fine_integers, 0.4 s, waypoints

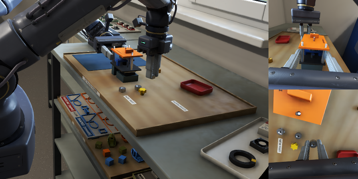R 550 -37 65, 0 0 -100, 94 33 0, 19. L 510 116 81, 0 -99 -13, -100 0 0, 65. Camera 37 -844 405, 45 80 -39, 88 -46 8
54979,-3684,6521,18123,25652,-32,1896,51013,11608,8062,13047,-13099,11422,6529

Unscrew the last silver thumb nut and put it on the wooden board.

55005,-3927,3265,22139,22304,-37,9,51012,11604,7892,13076,-13162,11418,5545
